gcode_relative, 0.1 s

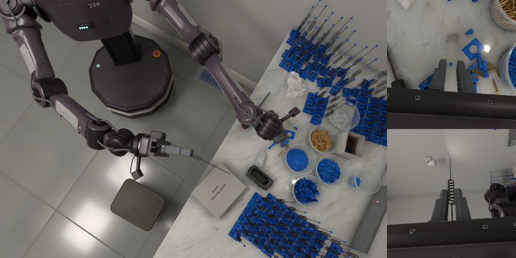R 693 226 1068, 39 89 25, -2 28 -96, 10. L 639 592 804, -11 49 -87, 97 22 0, 16. Camera 791 215 1786, -22 6 -97, 23 97 1

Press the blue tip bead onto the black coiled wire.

T1 G91 G1 X0.0 Y0.0 Z0.0 A0.0 B0.0 C0.0 S0.3
T2 G91 G1 X-0.2 Y2.0 Z-9.4 A0.2 B0.0 C0.3 S16.2
